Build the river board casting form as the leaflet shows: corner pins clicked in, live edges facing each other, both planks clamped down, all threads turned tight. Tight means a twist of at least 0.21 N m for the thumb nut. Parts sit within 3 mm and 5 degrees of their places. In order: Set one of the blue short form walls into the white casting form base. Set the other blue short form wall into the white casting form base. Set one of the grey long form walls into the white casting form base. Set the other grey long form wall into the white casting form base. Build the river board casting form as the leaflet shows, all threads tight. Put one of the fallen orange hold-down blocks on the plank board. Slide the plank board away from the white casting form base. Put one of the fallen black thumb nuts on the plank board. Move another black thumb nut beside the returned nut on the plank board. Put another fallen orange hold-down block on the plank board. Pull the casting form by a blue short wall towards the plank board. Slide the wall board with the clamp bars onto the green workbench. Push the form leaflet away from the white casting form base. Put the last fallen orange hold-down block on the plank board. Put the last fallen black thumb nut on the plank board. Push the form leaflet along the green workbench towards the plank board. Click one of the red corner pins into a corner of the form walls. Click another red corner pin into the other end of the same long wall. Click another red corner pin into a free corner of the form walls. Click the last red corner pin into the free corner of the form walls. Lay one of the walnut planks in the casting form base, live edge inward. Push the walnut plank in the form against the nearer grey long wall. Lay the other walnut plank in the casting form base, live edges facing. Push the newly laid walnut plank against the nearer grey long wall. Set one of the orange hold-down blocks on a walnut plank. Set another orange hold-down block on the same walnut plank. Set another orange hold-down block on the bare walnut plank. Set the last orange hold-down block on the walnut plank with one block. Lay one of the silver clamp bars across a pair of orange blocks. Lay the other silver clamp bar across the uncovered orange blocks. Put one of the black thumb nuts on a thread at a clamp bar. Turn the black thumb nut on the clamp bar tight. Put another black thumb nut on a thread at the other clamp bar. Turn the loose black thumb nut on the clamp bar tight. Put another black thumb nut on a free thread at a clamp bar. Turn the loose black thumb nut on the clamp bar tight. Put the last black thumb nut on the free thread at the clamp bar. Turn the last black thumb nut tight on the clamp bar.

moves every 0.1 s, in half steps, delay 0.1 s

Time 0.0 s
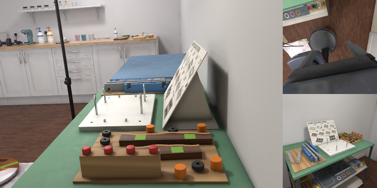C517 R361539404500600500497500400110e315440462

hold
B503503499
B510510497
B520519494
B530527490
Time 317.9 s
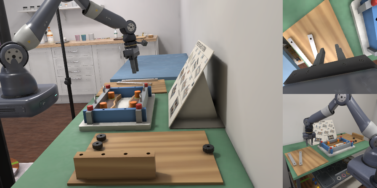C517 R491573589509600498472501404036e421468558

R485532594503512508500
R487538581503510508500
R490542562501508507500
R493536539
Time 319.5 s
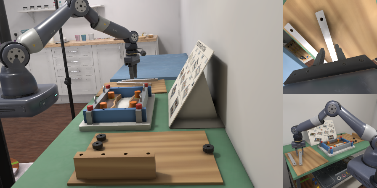C517 R487586613500600500460500408036e426484572

hold
R499510502
R496520503
R496532503
R497536501
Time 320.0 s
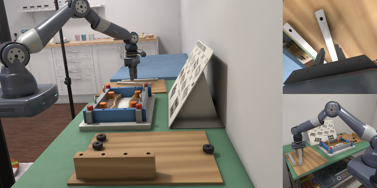C517 R487588613500600499460499408036e427485573

R497530501
R497522501
R499512502
R499506502
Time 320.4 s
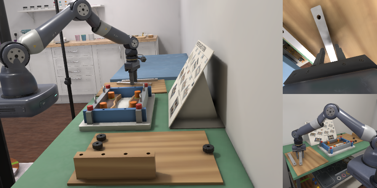C517 R486595613500600499460499408036e428488574

hold
hold
hold
R499500502500500500464
hold
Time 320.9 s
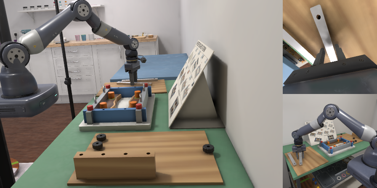C517 R486595613500600499460500408036e428489574

hold
hold
hold
hold
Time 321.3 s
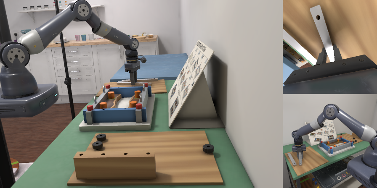C517 R487595613500600500460500408023e428489574

R497494501
R497482501
R497466489
R496450469500498500500
R492446442500496500500
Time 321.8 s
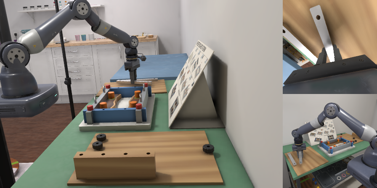C517 R486592612500600500460500408023e427486573

R490454420500494500500
R489466409498494499500
R488474401497494501500
R487478399499492502500
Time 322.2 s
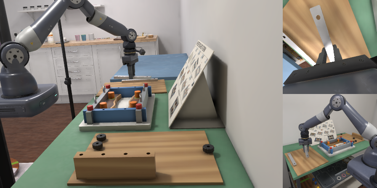C517 R485582596500600500464500407023e424474563

R487480399500492500500
R488480401498494499500
R486480400498494499500
R488480401500494500500
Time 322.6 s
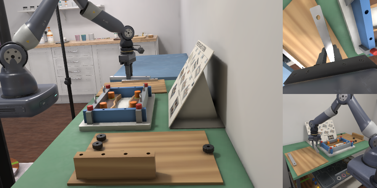C517 R482577573500600500469500405023e420464550

R488480401499494502500
R487480399497492501500
R486480400498492499500
R488480401500494500500
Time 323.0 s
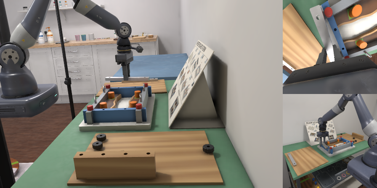C517 R480573551500600500475500403023e416459539

R487480403500494500500
R487480403498494499500
R488478401498494499500
R490480402499494502500
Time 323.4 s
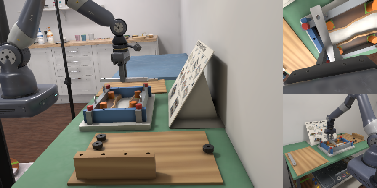C517 R478569529500600500480500402023e412455528

R489480400499492502500
R487482403498492499500
R486486405498494499500
R488498415498496499500
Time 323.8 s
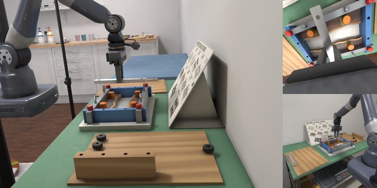C517 R475565506500600500485500401023e409453519

R490514425498496499500
R493522444500496500500
R496524473
R498518495
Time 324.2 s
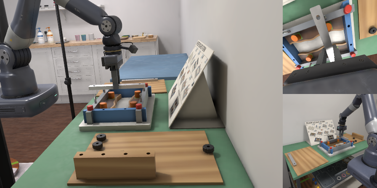C517 R473567490500600501488501401023e410455511

R497510501
hold
hold
hold
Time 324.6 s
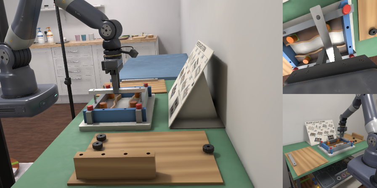C517 R473570488500600500489500401023e411456510

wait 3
R498498504
hold
hold
R499498502
hold
hold
R498500499
R498504499
R497508501
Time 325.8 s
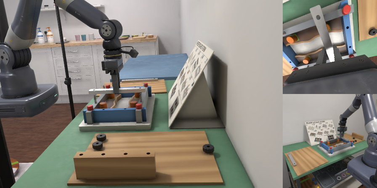C517 R474570488500600500489500401023e411456510

R498510504
R499510502
R499512502501500503500
R499516502505498503500
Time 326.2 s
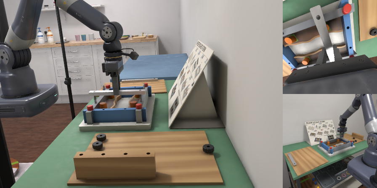C517 R474572488499600501488500401023e412457510

R499518502505498503500
R500518500504500502500
R499520502503500499500
R499518502
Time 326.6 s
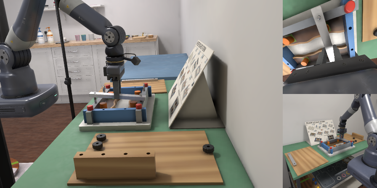C517 R474576488496600504489504401023e416460508

R499516502496500495500
R500516504492500494500
R500512504493500496500
R498510504
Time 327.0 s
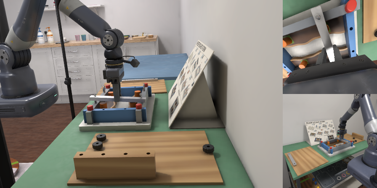C517 R474578488499600501489500401023e416460508

R498512504499500497500
R498514504
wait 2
R498506504
R498496504
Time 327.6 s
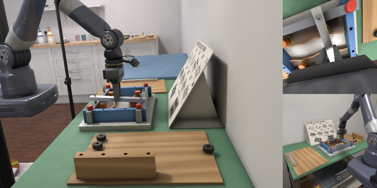C517 R474578488499600500489500401023e416460509

R500488504
R499480506
R499482506500500500500
R499490506
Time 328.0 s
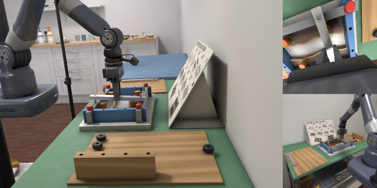C517 R474577488500600500489500401023e415459509

hold
hold
R499500506498500495500
R497504505497500489500
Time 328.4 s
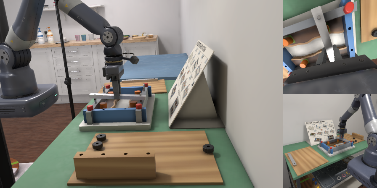C517 R474576488500600499489499401023e414458510

R497508505494500486500
R497510505494500486500
R499510506499500493500
R499510506508500502500
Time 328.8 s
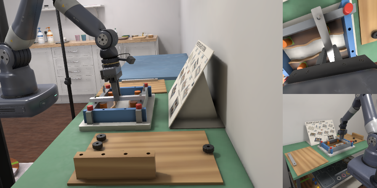C517 R474578488509599495489496401023e413457511

R499510506
R498508504504500502500
R497504505
R497502505502500501500
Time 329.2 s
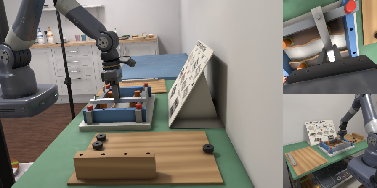C517 R474580488507600499489499401023e414458509

hold
hold
R498502504500500500512
hold
R498500504
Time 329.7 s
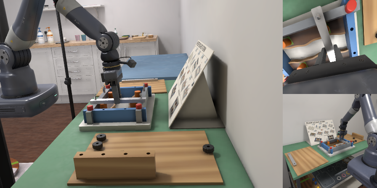C517 R474580488507600499489500401032e415459509

hold
R498492504
R499478502
R499464506
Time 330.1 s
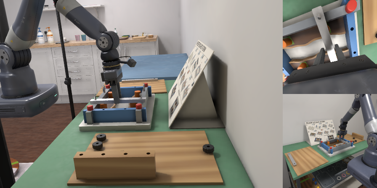C517 R474579489507600499489500401035e414458509

R500456518
R505460543
R510476573501500503500
R512490594
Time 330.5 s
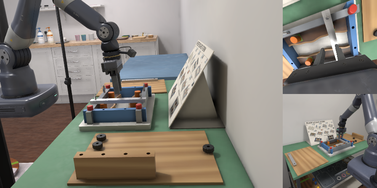C517 R475571495507600499489500401035e410455513

R514500607
R513506608
R514510611501498503500
R515508609
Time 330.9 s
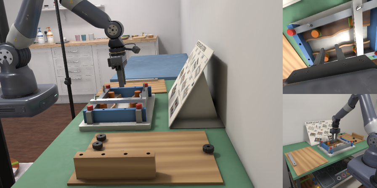C517 R478571517505600499489499401035e411454522

R516508612
R513510608
R513508608502500501500
R514508611
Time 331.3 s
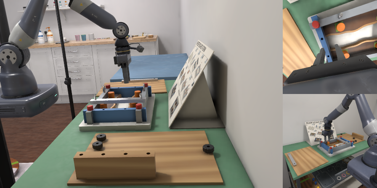C517 R482573541504600499490499401035e415457533

R515508609
R514510611499498502500
R515508609
R514508611502500501500
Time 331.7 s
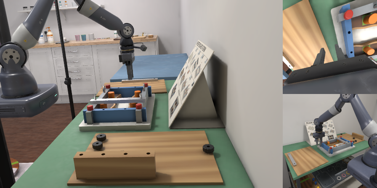C517 R485575565503600498490499400035e419462545

R513508608502500501500
R515510609
R514510611502500501500
R513508608502500501500
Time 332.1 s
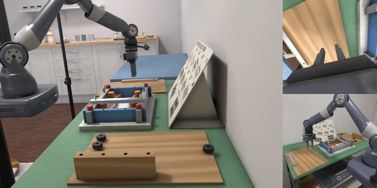C517 R489577589502600499490499400035e423470557

R515508609
R516510608501498503500
R514510607
R513516601
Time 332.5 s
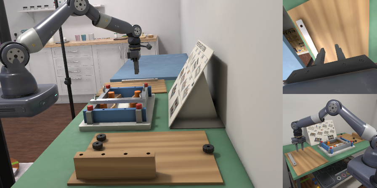C517 R493579613500600499491499400035e427483570

R513524592
R509530570
R504530540
R501522516
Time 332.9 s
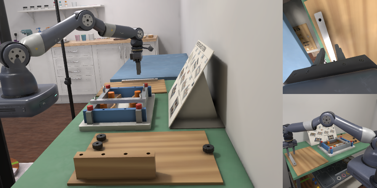C517 R495584630500600499491499400035e430500580

R500510504
R499504502500500500500
R499502502
hold
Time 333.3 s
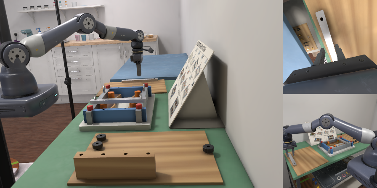C517 R495586631500600499491499400035e430504582

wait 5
R497502501
hold
R497500501
hold
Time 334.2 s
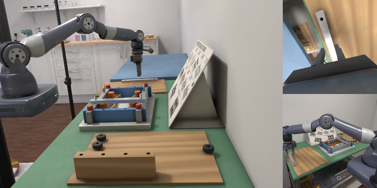C517 R495587631500600499491499400035e430504582

R497506501
R497514501
R497524501
R497534501
R497536501
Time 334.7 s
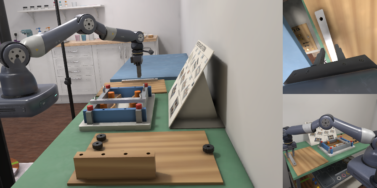C517 R495589631500600499491499400035e431505582

R497528501
R497516501
R497508501
hold
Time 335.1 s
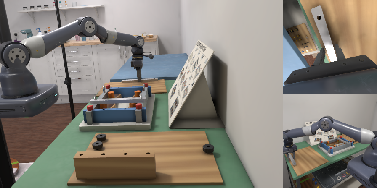C517 R495595631500600499491499400035e431508582

hold
hold
R499502502500500500465
hold
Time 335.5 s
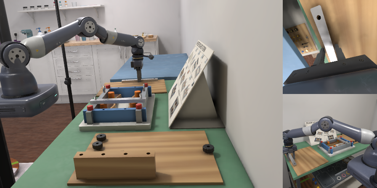C517 R495595631500600499491499400034e431508582

hold
R497500501
hold
hold
R497492501
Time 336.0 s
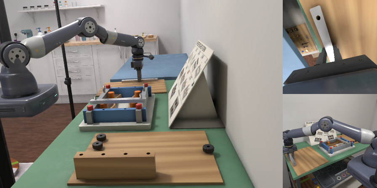C517 R495596631500600499491499400023e431508582

R498480499
R496466487
R492454464
R488452437
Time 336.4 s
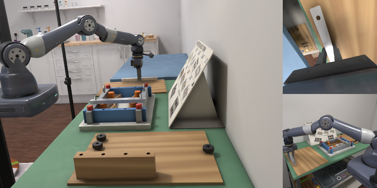C517 R495592629500600499491499400023e431505581

R484462415
R483470403
R483474399
R480476399500502500500
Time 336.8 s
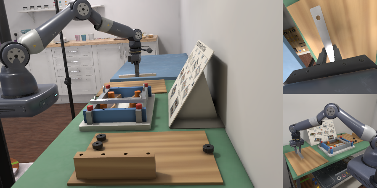C517 R492583612500600500491500400023e428486571

R480476399
R481476402
R482476400
R482476400
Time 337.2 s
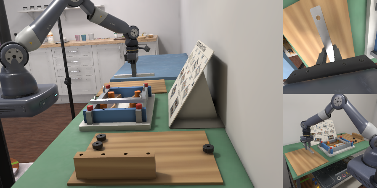C517 R488578589500600500490500400023e424472558

R481476402
R481476402497502501500
R482476400
R482476400
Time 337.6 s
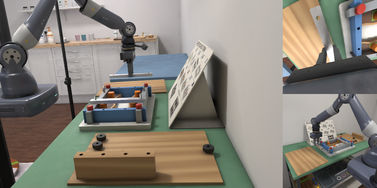C517 R485573567500600500490500401023e419463547

R483476399
R482476400
R481478402
R483486408
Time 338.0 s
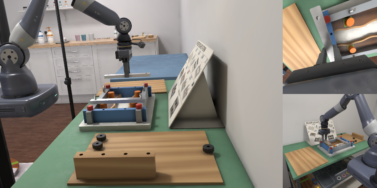C517 R481568545500600500490500401023e414456535

R485498420500502500500
R488510442
R493516469
R497516489
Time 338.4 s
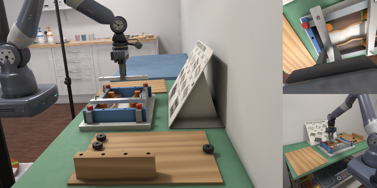C517 R478567527500600500489500401023e411454528

R498508499
R497502501
hold
hold
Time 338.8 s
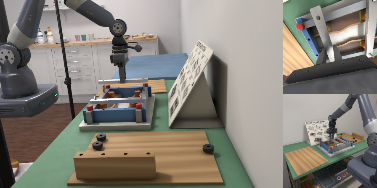C517 R478570525500600500489500401023e413455527

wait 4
R498498504
hold
hold
R499500502
hold
R499504502
R499510502
R499514502
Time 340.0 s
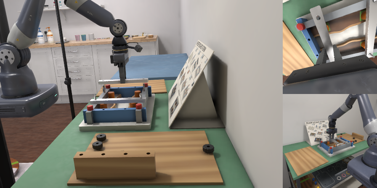C517 R478570525500600500489500401023e413455527

R498512504
R499512502504500502500
R499512502506500505500
R500514500506500505500
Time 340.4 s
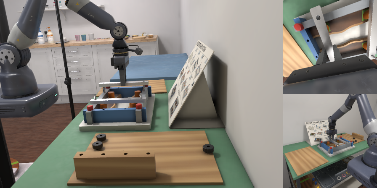C517 R478573525499600501489501401023e415457527

R499514502504500502500
R499516502502500501500
R499518502500500500500
R499514502496500495500
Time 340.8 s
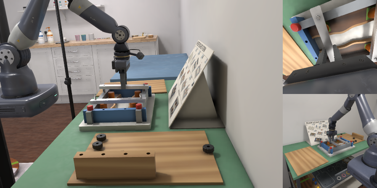C517 R478577525496600504489504401023e418459526

R498510504490500493500
R498506504
R498506504496500498500
R498504504
